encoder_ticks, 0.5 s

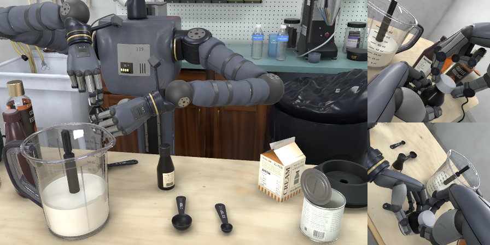R joints 111 20 -89 94 -94 72 -131, 536 37 184, -5 0 -100, 87 49 -4, 23, tips 16 29 124, 24 67 125, 7 69 125, -10 43 56, -22 41 51. L joints 65 52 -66 109 97 -26 59, 540 38 133, -17 -93 -32, -98 17 2, 27, tips 17 -20 125, 21 -62 126, 4 -62 125, -12 -60 121, -27 -56 109. Torso joints 643. Camera 1344 435 498, -89 -19 -41, -20 98 -2
3315,2275,1036,3113,981,2868,558,23,16,29,124,24,67,125,7,69,125,-10,43,56,-22,41,51,2792,2644,1299,3292,3156,1755,2720,27,17,-20,125,21,-62,126,4,-62,125,-12,-60,121,-27,-56,109,643

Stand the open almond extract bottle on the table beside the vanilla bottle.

3243,2300,1113,3055,1108,2827,174,8,17,52,116,22,55,122,6,55,120,-10,43,56,-21,41,51,2736,2571,1405,3166,3410,1585,2405,13,19,-66,106,20,-35,113,5,-49,120,-12,-57,119,-27,-57,109,643
